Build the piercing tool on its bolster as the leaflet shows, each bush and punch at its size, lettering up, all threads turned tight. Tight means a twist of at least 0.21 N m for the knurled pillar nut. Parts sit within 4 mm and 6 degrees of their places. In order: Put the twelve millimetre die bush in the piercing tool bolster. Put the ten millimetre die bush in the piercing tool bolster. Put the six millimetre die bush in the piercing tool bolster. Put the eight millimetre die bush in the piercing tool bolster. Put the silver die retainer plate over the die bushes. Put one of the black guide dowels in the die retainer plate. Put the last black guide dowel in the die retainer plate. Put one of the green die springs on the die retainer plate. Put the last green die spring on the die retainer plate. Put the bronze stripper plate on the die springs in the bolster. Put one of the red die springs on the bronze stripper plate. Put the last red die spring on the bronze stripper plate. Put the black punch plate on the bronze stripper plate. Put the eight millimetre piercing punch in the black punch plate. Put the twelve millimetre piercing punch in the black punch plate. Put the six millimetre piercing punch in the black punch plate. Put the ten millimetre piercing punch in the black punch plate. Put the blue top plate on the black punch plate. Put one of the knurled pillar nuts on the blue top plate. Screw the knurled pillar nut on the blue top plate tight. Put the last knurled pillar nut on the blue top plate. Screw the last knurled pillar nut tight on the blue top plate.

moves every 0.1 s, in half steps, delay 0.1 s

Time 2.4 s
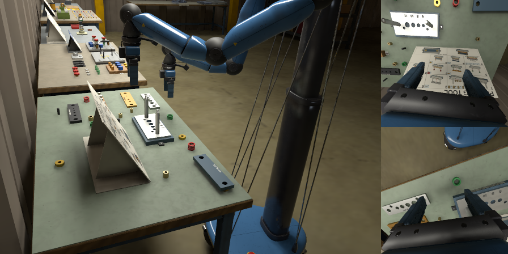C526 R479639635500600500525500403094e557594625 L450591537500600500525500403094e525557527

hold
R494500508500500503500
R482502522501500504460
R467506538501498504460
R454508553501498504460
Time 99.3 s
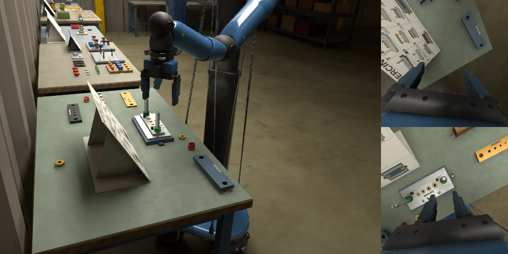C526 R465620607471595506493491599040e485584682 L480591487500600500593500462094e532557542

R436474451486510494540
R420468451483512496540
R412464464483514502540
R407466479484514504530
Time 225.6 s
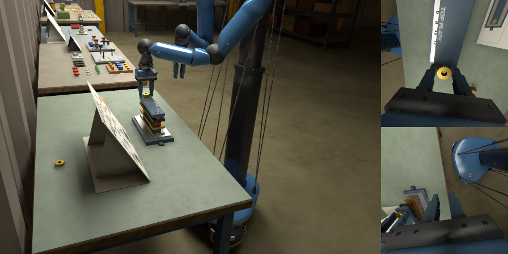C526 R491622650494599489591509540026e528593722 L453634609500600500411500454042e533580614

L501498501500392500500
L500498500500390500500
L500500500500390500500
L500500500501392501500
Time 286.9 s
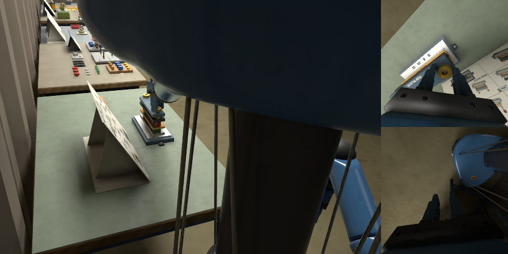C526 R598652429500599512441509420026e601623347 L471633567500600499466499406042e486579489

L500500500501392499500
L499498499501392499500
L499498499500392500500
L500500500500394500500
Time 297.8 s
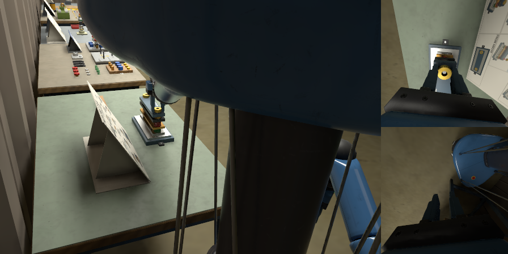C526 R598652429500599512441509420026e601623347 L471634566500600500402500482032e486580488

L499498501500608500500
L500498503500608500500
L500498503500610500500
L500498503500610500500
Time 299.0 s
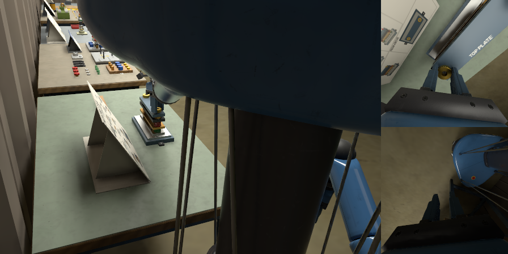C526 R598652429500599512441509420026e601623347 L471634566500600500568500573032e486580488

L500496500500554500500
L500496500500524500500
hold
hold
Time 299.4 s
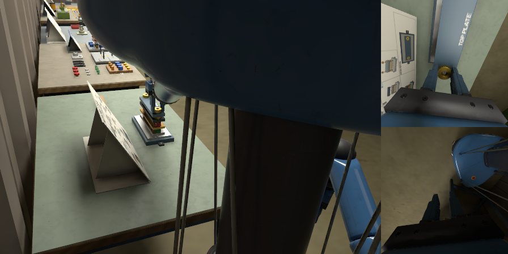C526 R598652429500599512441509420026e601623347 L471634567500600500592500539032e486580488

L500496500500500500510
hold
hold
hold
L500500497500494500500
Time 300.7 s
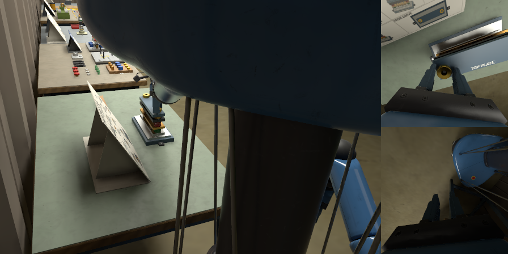C526 R598652429500599512441509420026e601623347 L471634567500600500503500600042e486580488

L500500500500392500500
L500498500500392500500
L500498500500392500500
L500498500500392500500
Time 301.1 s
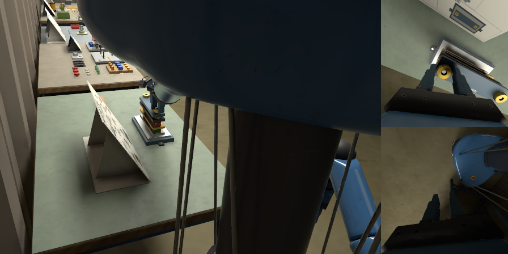C526 R598652429500599512441509420026e601623347 L471634567500600500428500569042e486580488

L500500500500390500500
L499500499500390500500
L500500497500392500500
L501500499500392500500
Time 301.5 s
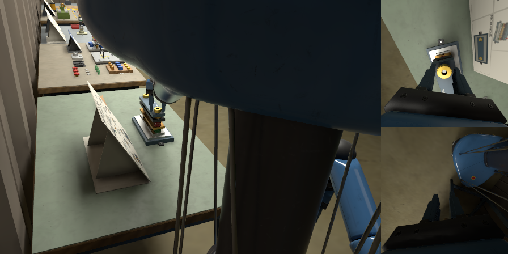C526 R598652429500599512441509420026e601623347 L471634567500600500400500493042e486580488

L500500500500392500500
L500498500500392500500
L500498500500392500500
L500498500500392500500
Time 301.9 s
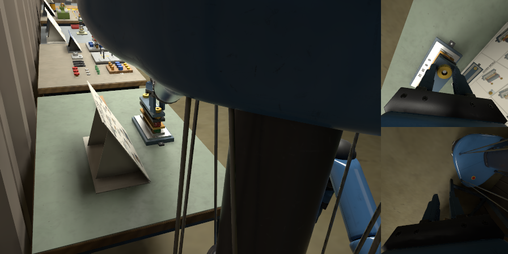C526 R598652429500599512441509420026e601623347 L471634566500600499438499421042e486580488

L500500500501392501500
L500500500501390501500
L500500500501390499500
L500498500501392499500
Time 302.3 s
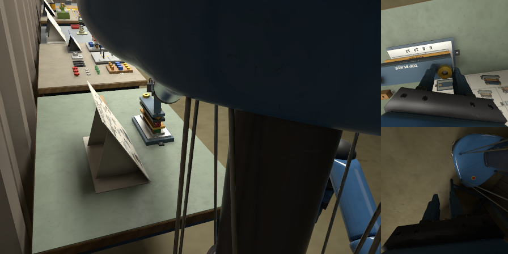C526 R598652429500599512441509420026e601623347 L471634567499600500517500401042e486580488

L500498500500396500500
L501500499500402500500
L500502500500426500500
L500502500500454500500
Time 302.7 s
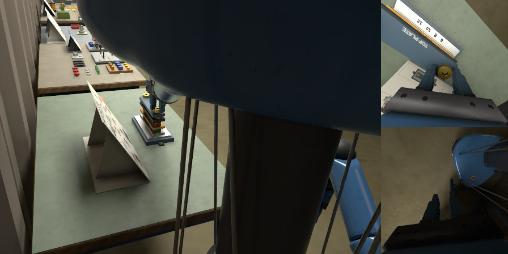C526 R598652429500599512441509420026e601623347 L471634567500600500582500443042e486580488

L499500499500478500500
hold
L500500500
L500500500500500500460
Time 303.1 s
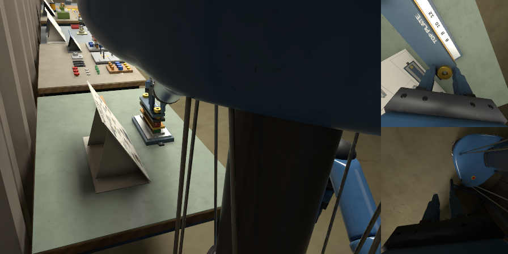C526 R598652429500599512441509420026e601623347 L471634566500600500593500462042e486580488

L500498500500500500460
L500498500500500500460
hold
L500500500501500501490
L500500500501500501490
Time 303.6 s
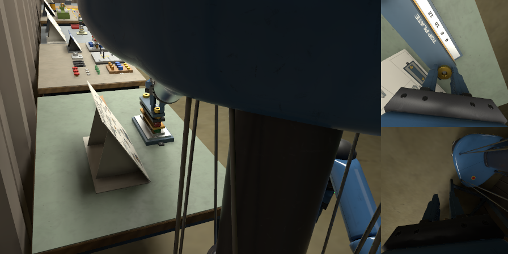C526 R598652429500599512441509420026e601623347 L471634566500600500593500462032e486580488

L500500500500504500490
L500500500500528500500
L499500501500556500500
L499500501500580500500
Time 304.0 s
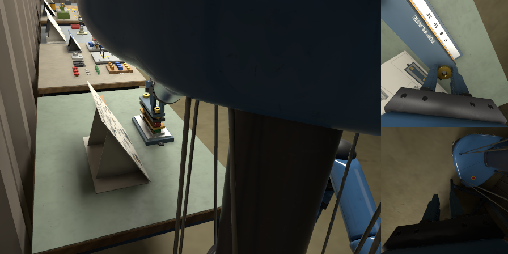C526 R598652429500599512441509420026e601623347 L471634566500600500589500454032e486580488

L497500500500600500500
L499500501500608500500
L499500501500608500500
L499500501500608500500
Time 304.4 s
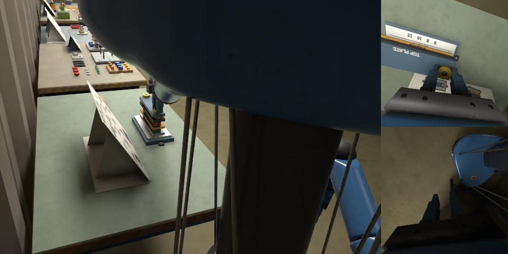C526 R598652429500599512441509420026e601623347 L471634566500600500537500407032e486580488

L499500501500608500500
L499500501500610500500
L499498501500610500500
L499498501500608500500
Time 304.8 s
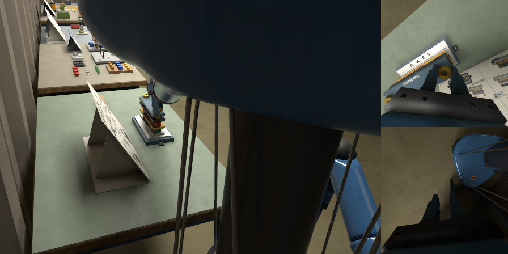C526 R598652429500599512441509420026e601623347 L471634566500600500456500410032e486580488

L499498501500608500500
L499498501500608500500
L499498501500608500500
L499498501500610500500
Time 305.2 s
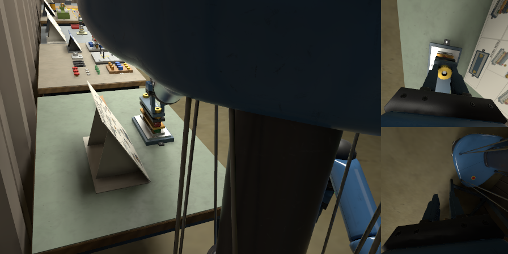C526 R598652429500599512441509420026e601623347 L471634566500600500404500472032e486580488

L499498501500610500500
L499498501500608500500
L499498501500608500500
L499498501500610500500
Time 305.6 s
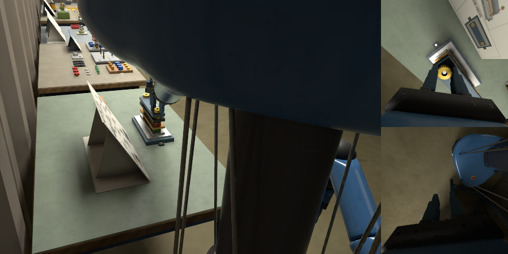C526 R598652429500599512441509420026e601623347 L471634566500600500415500552032e486580488

L499498501500610500500
L499498501500608500500
L500498500500608500500
L500498500500608500500
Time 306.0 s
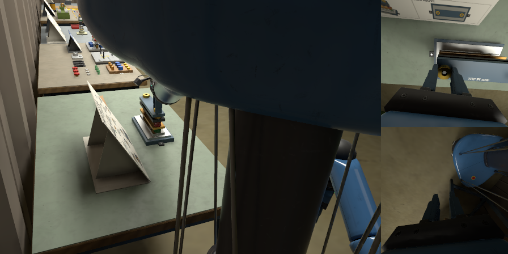C526 R598652429500599512441509420026e601623347 L471634566500600500482500598032e486580488

L500498500500608500500
L500498500500610500500
L500498500500606500500
L500496500500590500500
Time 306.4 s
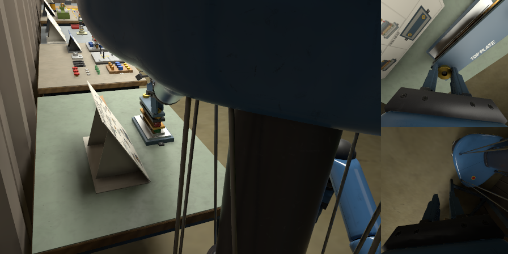C526 R598652429500599512441509420026e601623347 L471634566500600500561500580032e486581488

L500496500500568500500
L500496500500538500500
hold
hold
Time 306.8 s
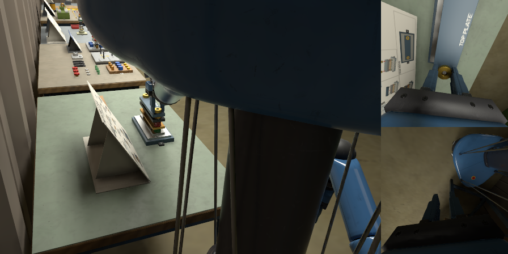C526 R598652429500599512441509420026e601623347 L471635566500600500592500539032e486581488

hold
hold
L500496500500500500510
hold
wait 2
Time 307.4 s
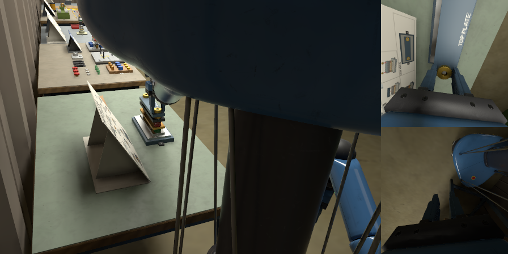C526 R598652429500599512441509420026e601623347 L471634567500600500592500539042e486581488

L500502497499476501500
L499502499500432500500
L500500500500402500500
L500500500500394500500
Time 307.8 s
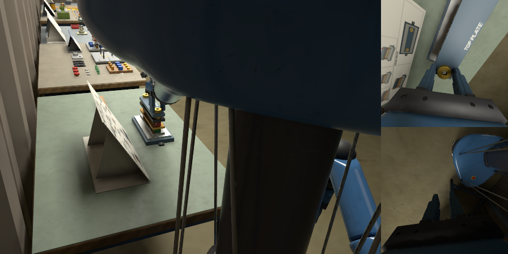C526 R598652429500599512441509420026e601623347 L471634567500600500574500567042e486580488

L501500499500392500500
L500500497500390500500
L500500500500392500500
L500500500500392500500
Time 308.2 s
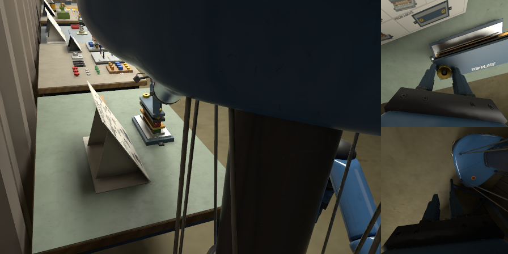C526 R598652429500599512441509420026e601623347 L471634566500600500500500600042e486580488

L500498500500392500500
L500498500500392500500
L500500500500390500500
L500500500500390500500
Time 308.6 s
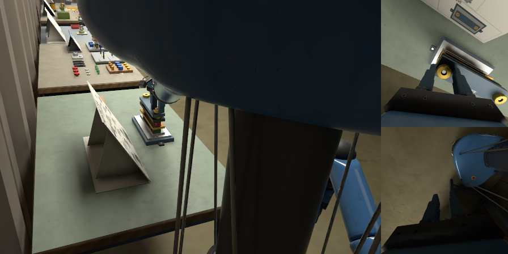C526 R598652429500599512441509420026e601623347 L471634567500600500426500567042e486580488

L500498500500392500500
L500498500500392500500
L500500497500392500500
L500500497500392500500
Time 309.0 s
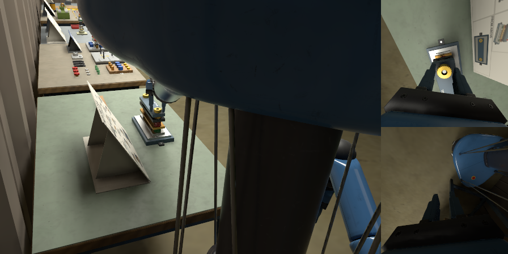C526 R598652429500599512441509420026e601623347 L471634567500600499400500491042e486580489

L500500500500390500500
L500498500501390501500
L500498500501392501500
L500500500500392500500
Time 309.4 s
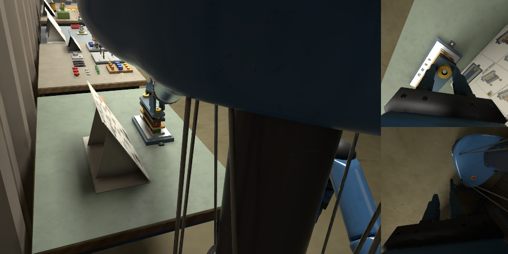C526 R598652429500599512441509420026e601623347 L471634566499600500440500420042e486580488

L500500500500392500500
L500500500500392500500
L500500500501410499500
L500500500501438499500
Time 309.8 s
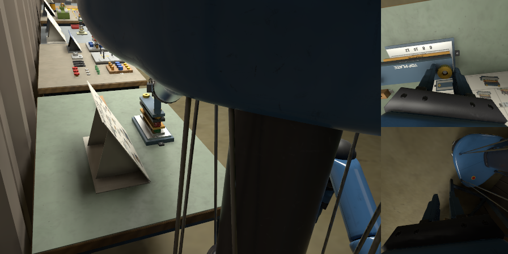C526 R598652429500599512441509420026e601623347 L471634567500600499517499401042e486580488

L499502499500466500500
hold
L500500500500498500500
L501498499500500500460
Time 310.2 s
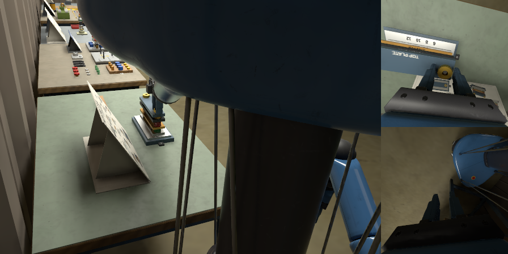C526 R598652429500599512441509420026e601623347 L471635566500600500538500408042e486580488

L501498499500500500460
L500500500500500500460
hold
L499498501501500501467
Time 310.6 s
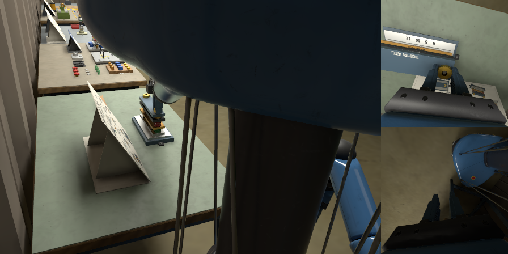C526 R598652429500599512441509420026e601623347 L471635566500600499539499408033e486580488

hold
L500498500501508501500
L500498500500542500500
L500498500500580500500
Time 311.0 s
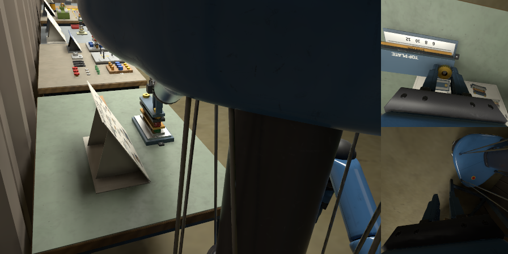C526 R598652429500599512441509420026e601623347 L471635566500600499532499405032e486580488

L500498500500602500500
L500498500500608500500
L500498500500608500500
L500498500500608500500
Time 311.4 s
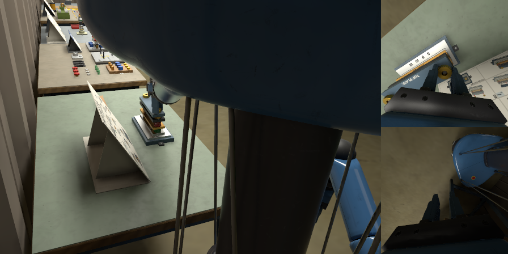C526 R598652429500599512441509420026e601623347 L471635566500600500458500409032e486580488

L500498500500610500500
L500498500500610500500
L500498500499608499500
L500498500499608499500
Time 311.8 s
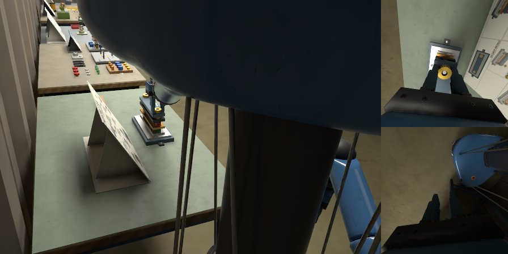C526 R598652429500599512441509420026e601623347 L471635566500600500404500471032e486581488

L500498500500606500500
L500498500500596500500
L500498500500558500500
hold
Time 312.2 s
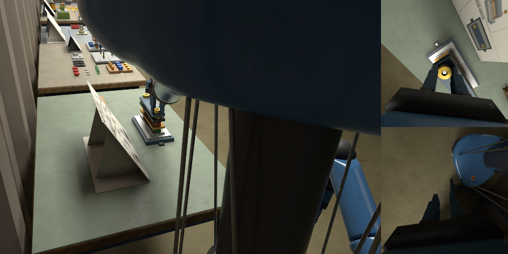C526 R598652429500599512441509420026e601623347 L471635566500600500409500543032e486580488

hold
hold
L499498501500540500500
L499498501500580500500
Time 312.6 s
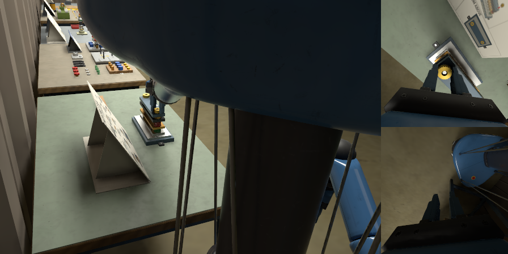C526 R598652429500599512441509420026e601623347 L471635566500600500413500549032e486580488

L499498501500598500500
L499498501500606500500
L499498501500604500500
L499498501500592500500
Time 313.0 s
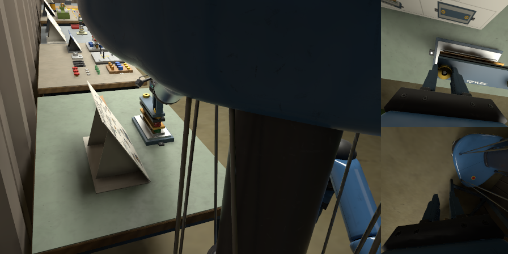C526 R598652429500599512441509420026e601623347 L471635566500600500470500595032e486580488

L497498500500554500500
hold
hold
L499498501500504500500
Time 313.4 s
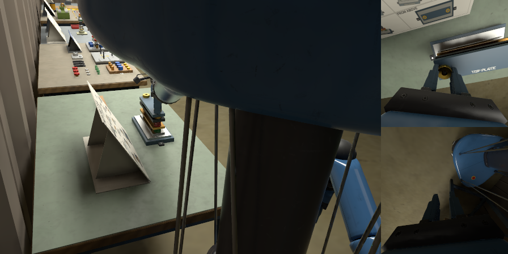C526 R598652429500599512441509420026e601623347 L471635566500600499502501600030e486580488

hold
hold
L499498501501502501511
hold
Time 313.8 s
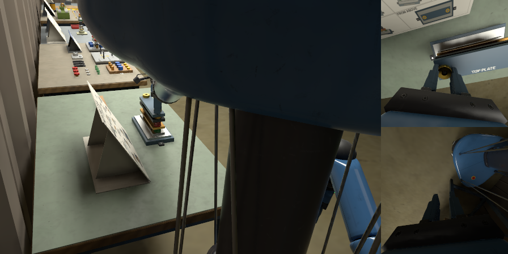C526 R598652429500599512441509420026e601623347 L471635566500600499503501600030e486580488

hold
hold
hold
hold
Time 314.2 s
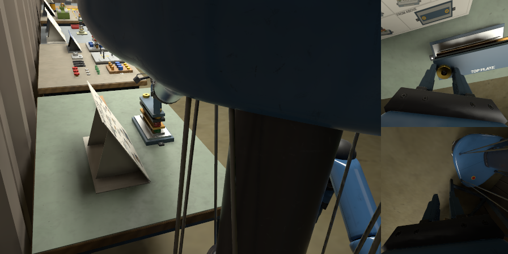C526 R598652429500599512441509420026e601623347 L471634567500600500503500600041e486580488

L499498499
L501484499
L501466499499500499519
L501444499
L499430499496500498500
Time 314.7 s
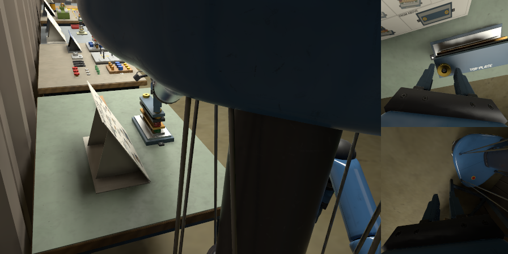C526 R598652429500599512441509420026e601623347 L471631567500600499503501600055e486580489

L500430500
L500438500
L500454500503500500500
L500470500504500502500
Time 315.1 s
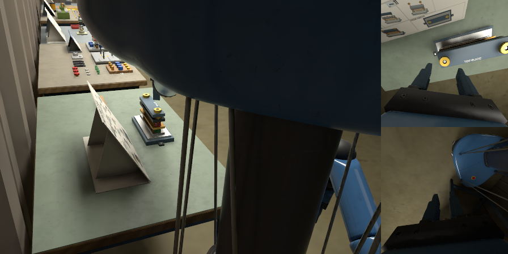C526 R598652429500599512441509420026e601623347 L471616566500600498503502600060e485575491

L500486500
hold
hold
hold
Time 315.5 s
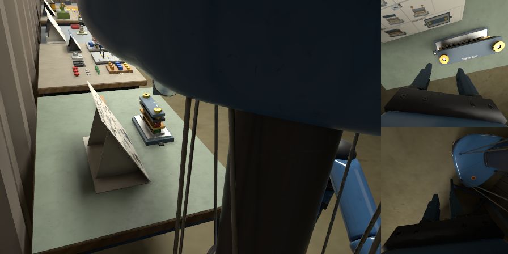C526 R598652429500599512441509420026e601623347 L471612567500600500503500600060e485575491

hold
hold
hold
hold
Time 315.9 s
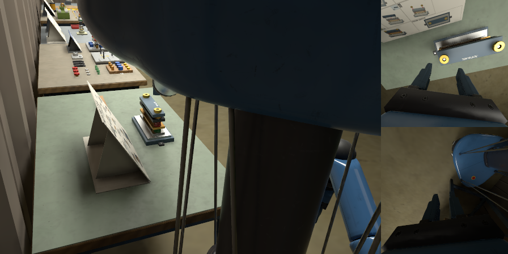C526 R598652429500599512441509420026e601623347 L471612567500600500503500600060e485575491

hold
hold
hold
hold
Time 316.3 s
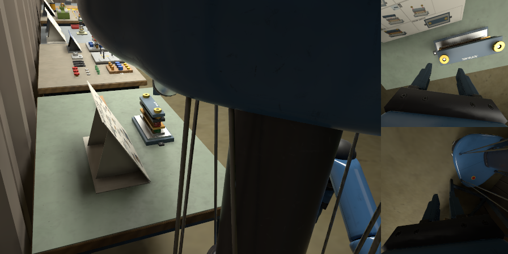C526 R598652429500599512441509420026e601623347 L471612567500600500503500600060e485575491

done
